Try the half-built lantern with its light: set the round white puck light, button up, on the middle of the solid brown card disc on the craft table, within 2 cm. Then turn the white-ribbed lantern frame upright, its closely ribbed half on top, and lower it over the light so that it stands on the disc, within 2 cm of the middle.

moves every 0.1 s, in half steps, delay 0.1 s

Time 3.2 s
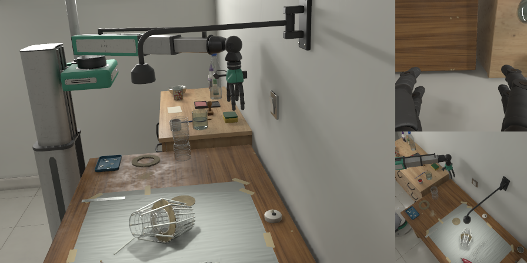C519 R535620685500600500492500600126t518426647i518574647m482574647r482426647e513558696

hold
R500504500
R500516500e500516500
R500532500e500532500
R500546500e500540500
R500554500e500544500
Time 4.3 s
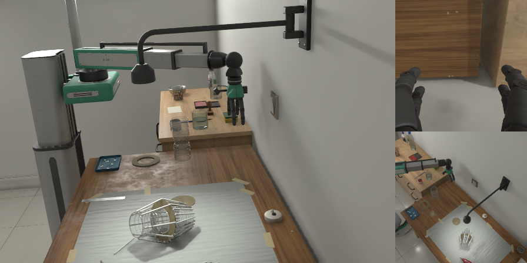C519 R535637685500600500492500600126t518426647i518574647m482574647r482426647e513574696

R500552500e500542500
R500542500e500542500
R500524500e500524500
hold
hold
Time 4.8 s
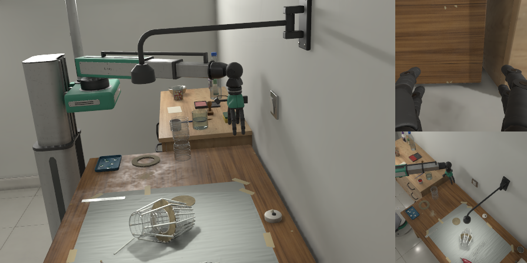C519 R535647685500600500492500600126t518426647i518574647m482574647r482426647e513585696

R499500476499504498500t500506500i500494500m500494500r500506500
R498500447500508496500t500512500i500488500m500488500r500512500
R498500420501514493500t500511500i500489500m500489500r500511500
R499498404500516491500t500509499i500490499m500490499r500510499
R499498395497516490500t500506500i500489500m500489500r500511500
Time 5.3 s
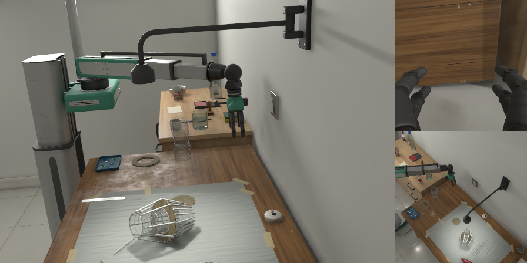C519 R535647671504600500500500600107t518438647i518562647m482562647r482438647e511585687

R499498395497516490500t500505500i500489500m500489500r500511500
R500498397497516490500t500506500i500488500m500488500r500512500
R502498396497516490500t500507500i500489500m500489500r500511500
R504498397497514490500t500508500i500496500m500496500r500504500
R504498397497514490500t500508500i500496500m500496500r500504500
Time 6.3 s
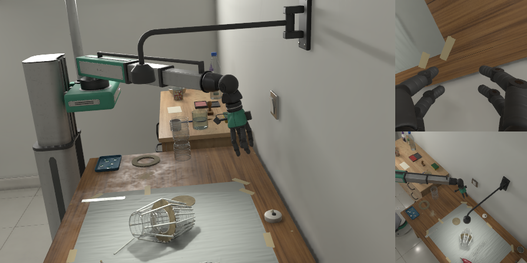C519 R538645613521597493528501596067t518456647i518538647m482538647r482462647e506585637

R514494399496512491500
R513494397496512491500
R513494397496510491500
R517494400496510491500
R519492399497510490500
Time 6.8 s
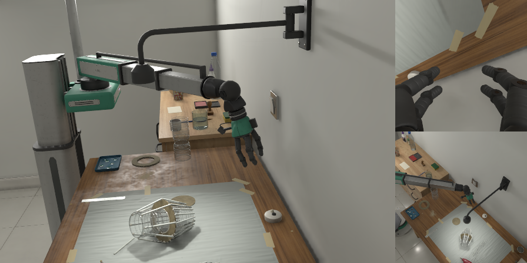C519 R542643584529595486538502592067t518458647i518542646m482542646r482458646e507585614

R520492401497510490500
R519492399496510491500
R522492402496510491500
R524492401496510491500
R526490400496508491500
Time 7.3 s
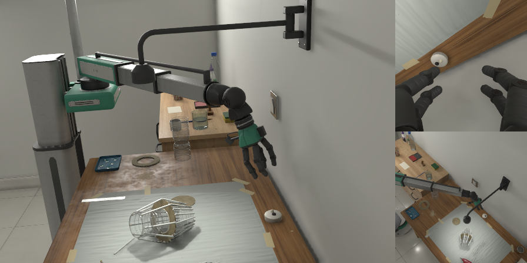C519 R548641556535592481547501588068t518458647i518542646m482542646r482458646e510585590

R526490404496508491500
R521492420496506493500
R515496441497504495500
R509496469
hold
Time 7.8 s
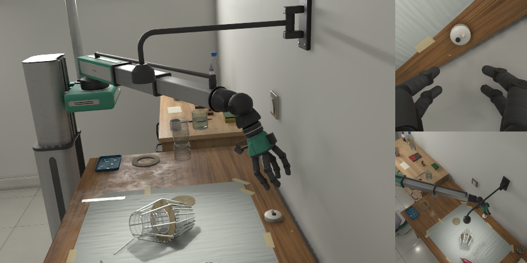C519 R554640535540589476552500585068t518458647i518542646m482542646r482458646e514585570

hold
hold
R501502502
R501510502e499510503
R500524500e499524503
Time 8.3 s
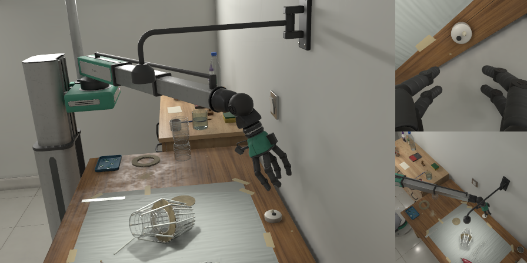C519 R554640535540588476552500585068t518458647i518542646m482542646r482458646e514585569

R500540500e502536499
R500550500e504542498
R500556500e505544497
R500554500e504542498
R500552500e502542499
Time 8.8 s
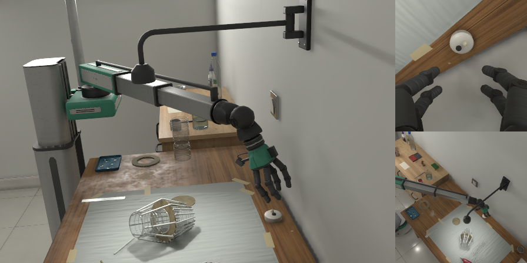C519 R554651535539589476552500585068t518458647i518542646m482542646r482458646e515595569

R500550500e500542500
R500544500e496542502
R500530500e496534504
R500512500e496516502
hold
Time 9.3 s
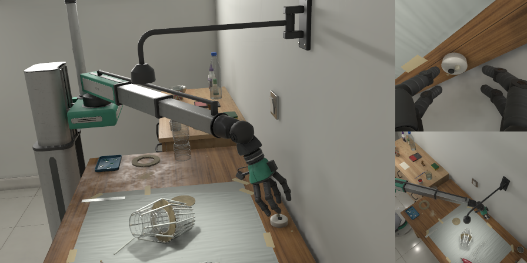C519 R554661535540588476552500585068t518458647i518542646m482542646r482458646e514607570

hold
hold
R501496497498494496500
R504492494497488490500
R506486490497482486500
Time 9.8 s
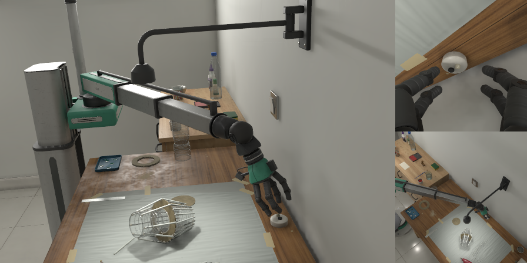C519 R554660534543587476549500587068t518458647i518542646m482542646r482458646e514607569

R507480487494476483500
R504474485492476479500
R504472485492478479500
R504476487491482482500
R502480490492486488500
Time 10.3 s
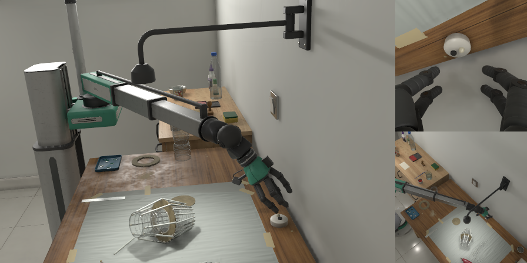C519 R556654531561577482530499595068t518458647i518542646m482542646r482458646e505607563

R499488494495492494500
hold
hold
R500502500
R500510500e498512501
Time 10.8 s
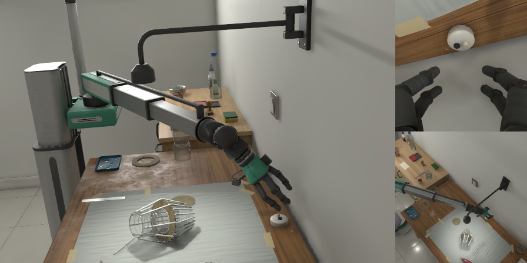C519 R556652530565574483525501597068t518458647i518542646m482542646r482458646e503607561

R500526500e498526501
R500542500e500538500
R500552500e504544498
R500554500e504544498
R500550500e502542499
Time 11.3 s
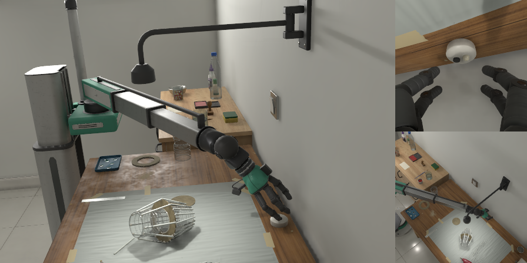C519 R556661530564574483525501597068t518458647i518542646m482542646r482458646e503614561

R500540500e496542502
R500526500e495530503
hold
hold
R500498500
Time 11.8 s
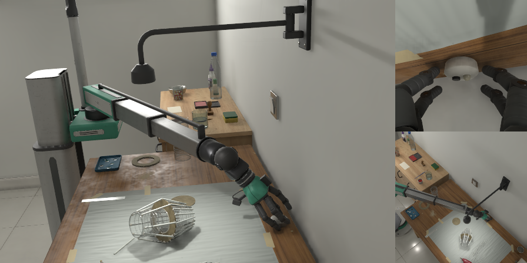C519 R556669530565574482525501597068t518458647i518542646m482542646r482458646e503623561

hold
hold
Rt500508500i500492500m500492500r500508500
Rt500512500i500488500m500488500r500512500
Rt500508500i500492500m500492500r500508500
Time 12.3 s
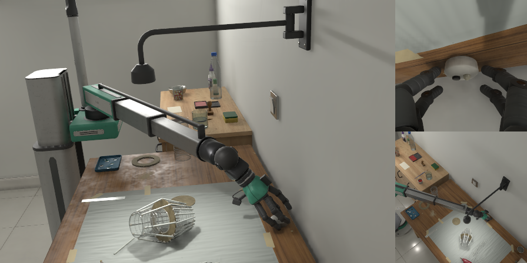C519 R556669530565574482525501597060t518463647i518538646m482538646r482462646e503623561

Rt500504499i500493499m500493499r500507499
Rt500508498i500488498m500489498r500511498
Rt500512497i500482496m500484496r500516496
hold
Rt500515497i500481496m500490498r500510498
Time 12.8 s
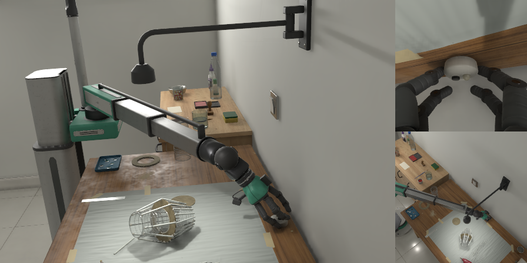C519 R556669530565574482525501597048t518468646i518532646m482521644r482480644e503623561

Rt500514497i500482496m500496499r500504499
Rt500511498i500484497m500501501r500499501
Rt500508499i500487498m500505502r500495502
R500494500t500506499i500491499m500509503r500491503
R500482500t500505499i500493499m500509502r500491502e500482500
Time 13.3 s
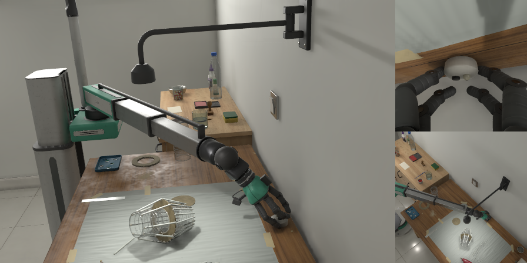C519 R556668530565574482525501597048t518468647i518532647m482518644r482482644e503623561

R500466500t500504499i500494499e498468501
R500456500m500504501r500496501e498458501
R500456500t500508499i500490498m500498500r500502500e498458501
R500468500t500512498i500485497m500492498r500508498e498470501
Rt500513497i500482496m500490497r500510497
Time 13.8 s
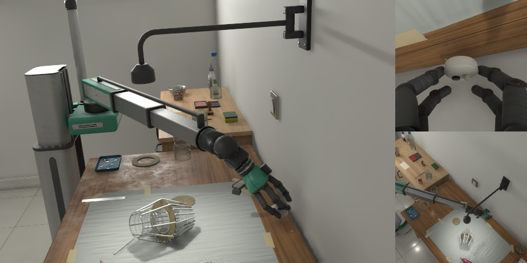C519 R556658530565574482525501597048t518469647i518533647m482523645r482477645e503613561

Rt500510498i500484497m500495499r500505499
Rt500508499i500488498m500502501r500498501
Rt500506499i500490498m500506502r500494502
Rt500505499i500492499m500507502r500493502
R496498502500502500500t500504499i500494499m500506501r500494501
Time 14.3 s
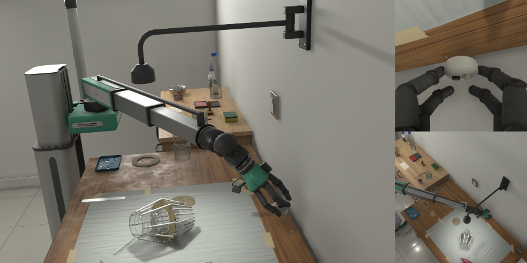C519 R556658530565574482525501597048t518469647i518533647m482521645r482479645e503613561

R479498513500508500500m500505501r500495501
R458500523500516500500t500504499i500495499
R437500536500526500500t500506499i500491499m500499500r500501500
R423500543500532500500t500509498i500488497m500494498r500506498
R416500547500534500500t500510498i500486497m500493498r500507498
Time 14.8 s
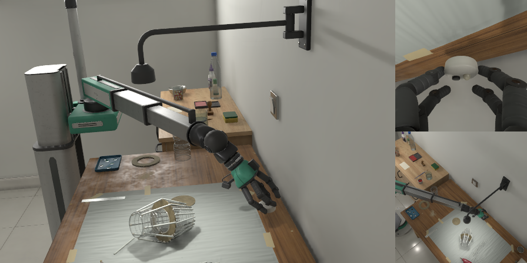C519 R546658535562574473540500592048t518468647i518533647m482526646r482474646e496613571

R416500547500534500500t500509498i500487497
R417500548500534500500t500508498i500489498m500499500r500501500
R416500547500534500500t500507499i500491499m500503501r500497501
R418502546500534500500t500505499i500493499m500505501r500495501
R418502546501534502500t500504499i500494499m500505501r500495501
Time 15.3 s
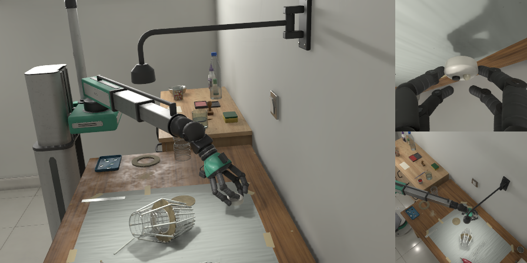C519 R521658548550573454568500574048t518469647i518533647m482522645r482478645e479613595

R419502547501534502500m500504501r500496501
R417500548500534500500t500506499i500491498m500500501r500500501
R416500547500534500500t500509498i500487497m500494499r500506499
R416500547500534500500t500511498i500485497m500492498r500508498
R418502546501534502500t500510498i500487497m500495498r500505498
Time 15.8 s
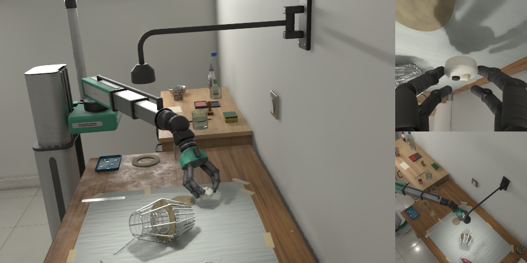C519 R498658560533573441588500548048t518468647i518532647m482522646r482478646e465613616

R420502545501532502500t500508499i500489498m500501500r500499500
R434500538500528500500t500506499i500491499m500504501r500496501
R451500527500520500500t500505499i500493499m500506501r500494501
R474502515500510500500t500504499i500494499m500505501r500495501
R491502504500504500500i500494499m500504501r500496501
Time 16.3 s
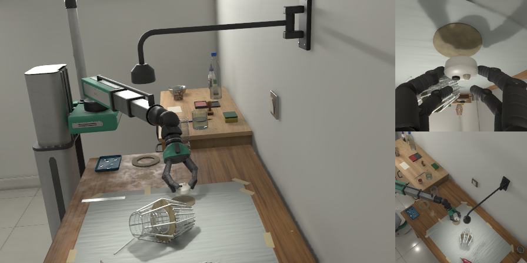C519 R479658570517574434597500525048t518468647i518533647m482524645r482476645e455613631

Rt500507499i500491499m500499500r500501500
R502500499t500510498i500487497m500494498r500506498
R502502499t500511498i500485497m500492498r500508498
R502510499t500509498i500486497m500495499r500505499e502510499
R500526500t500508498i500488497m500501500r500499500e502524499
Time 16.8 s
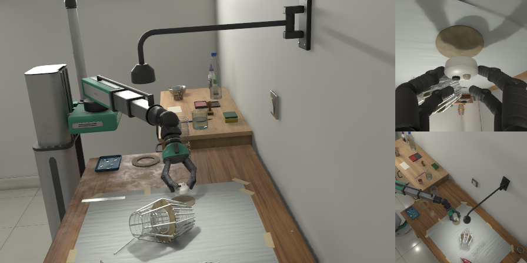C519 R479658570517574434597500524048t518469647i518532647m482520644r482480644e455613632

R500538500t500506498i500491498m500505501r500496501e500538500
R500542500t500505499i500492499m500506502r500494502e500542500
R500534500t500504499i500494499m500505501r500495501e500534500
R500520500t500507499i500490498m500499500r500501500e500518500
Rt500509499i500488498m500496499r500503499e502504499
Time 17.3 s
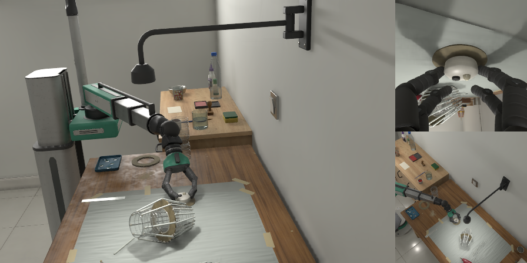C519 R479668570517573434597500524048t518468647i518533647m482525646r482475646e455622632

Rt500510498i500486497m500494498r500506498
Rt500509498i500487497m500497499r500503499
Rt500507498i500489498m500501500r500499500
Rt500506499i500490498m500503501r500497501
Rt500500501i500497501m500510503r500490503
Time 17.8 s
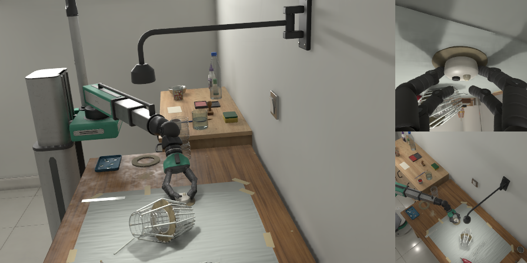C519 R479668570517574434597500524048t518469647i518532647m482521644r482479644e455623632

Rt500478502i500517502m500530504r500470504
Rt500451494i500543498m500554498r500446498
R500500500t500442483i500565483m500561487r500439487
Rt500458482i500550484m500546484r500454484
Rt500477485i500530483m500529484r500471484
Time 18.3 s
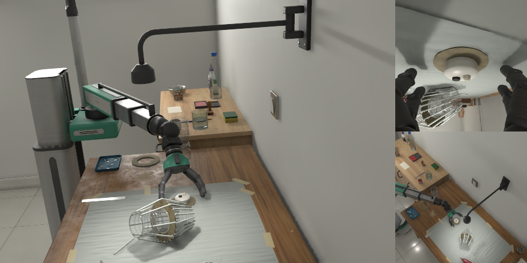C519 R479668570517574434597500525126t518414638i518582641m482581642r482419642e455623632

Ri500513491m500515490r500485490
Rm500508494r500492494
hold
Ri500501499
Rt500499499
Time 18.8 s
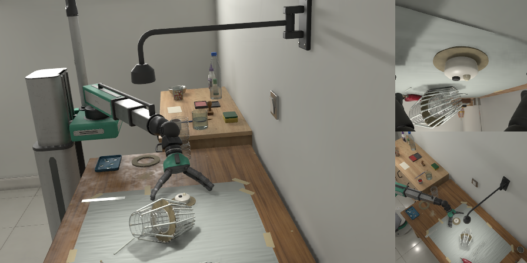C519 R479668570517573434597500525126t518399627i518602629m482602629r482398629e455623632

R500496500e502494499
R500486500e502484499
R500472500e502472499
R500462500e500462500
R500452500e500458504
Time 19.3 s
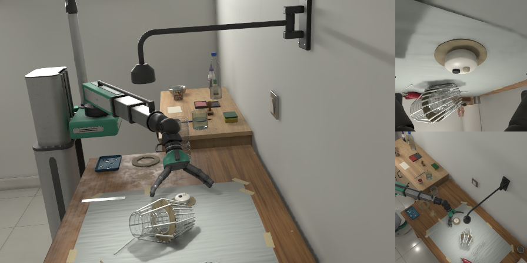C519 R479664570517574434597500524126t518399627i518602629m482602629r482398629e455619632

R500444500e499456507
R500448500e500456504
R500450500e501458502
R500448500e499458503
R500450500e501458502
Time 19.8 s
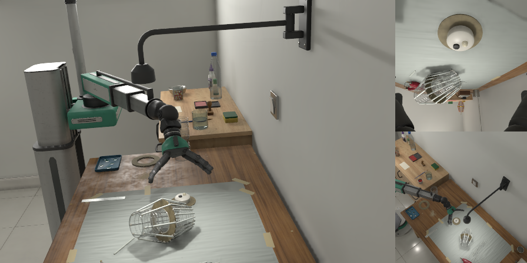C519 R479650570517572433597500524126t518399627i518602629m482602629r482398629e455607632

R500452500e500458500
R500450500e500458500
R500448500e499458503
R500450500e501458502
R500452500505500502500e500458500
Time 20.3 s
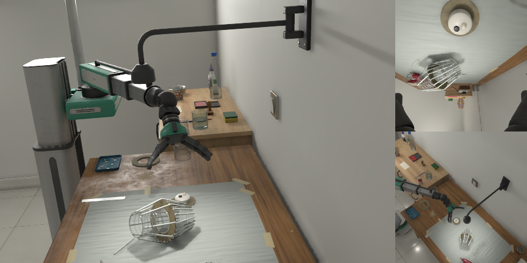C519 R479638570517572433597500524126t518399627i518602629m482602629r482398629e455595632

R500450500e500458500
R500450500e500458500
R500454500e499458498
R500464500e502458495
R500478500e502474495
